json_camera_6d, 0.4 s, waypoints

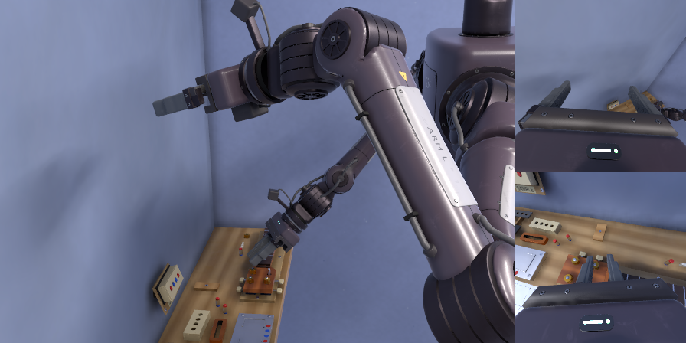R -8 213 1501, -73 68 8, -19 -31 93, 25. L -86 -103 841, -70 10 70, 65 -30 69, 110. Base. Camera 1592, -3 -95 -31
{"right": {"position": [-0.008, 0.213, 1.501], "rotation": [-0.660, -0.665, -0.349, -0.185, -0.307, 0.934], "gripper": 0.025}, "left": {"position": [-0.086, -0.103, 0.841], "rotation": [-0.281, -0.948, -0.146, 0.654, -0.301, 0.694], "gripper": 0.110}, "base": [0.000, 0.000, 0.000]}

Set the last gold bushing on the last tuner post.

{"right": {"position": [-0.012, 0.159, 1.650], "rotation": [-0.703, -0.707, -0.077, 0.205, -0.305, 0.930], "gripper": 0.028}, "left": {"position": [-0.086, -0.103, 0.842], "rotation": [-0.280, -0.949, -0.146, 0.654, -0.300, 0.694], "gripper": 0.110}, "base": [0.000, 0.000, 0.000]}
